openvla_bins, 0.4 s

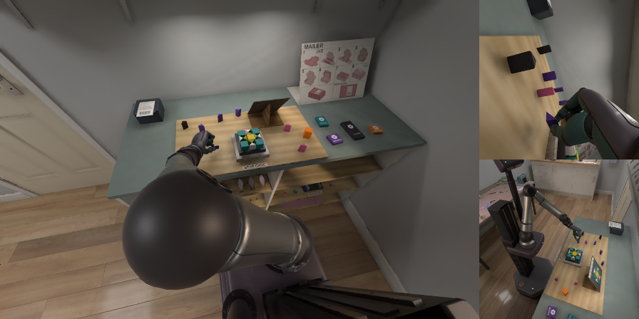R -116 -55 695, 52 11 85, -32 -90 31, 0, tips 15 37 124, 16 55 125, 6 44 65, -10 41 58, -21 40 53. Base. Head -12 54. Camera 1417, 0 -58 -81

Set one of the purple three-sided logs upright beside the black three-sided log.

121 119 108 84 54 141 1 128 128 128 128 128 128 128 128 128 128 130 127 128 129 128 128 128 128 128 128
